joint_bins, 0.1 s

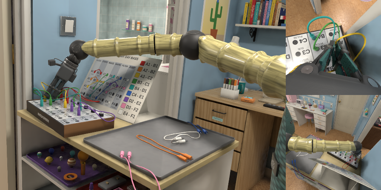R joints 104 46 63 58 -62 -53 -22, 1025 -489 900, 45 22 -86, 43 -90 0, 6. Torso joints 536. Base. Camera 329 594 1217, 25 -94 -23, -96 -27 8

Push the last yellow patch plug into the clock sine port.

127 128 128 128 128 129 128 0 128 128 128 128
